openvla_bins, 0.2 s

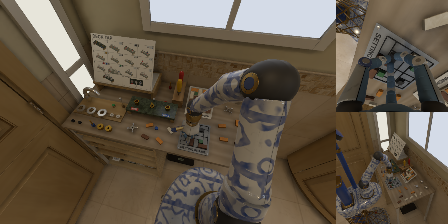R 115 144 787, -1 64 77, 24 -75 62, 11, tips 0 -10 144, 15 5 145, -13 4 145. Base. Camera 751, 0 -60 -80

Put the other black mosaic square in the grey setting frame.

128 131 132 128 128 128 0 128 128 128 128 128 128 128 128 128 128 128 128
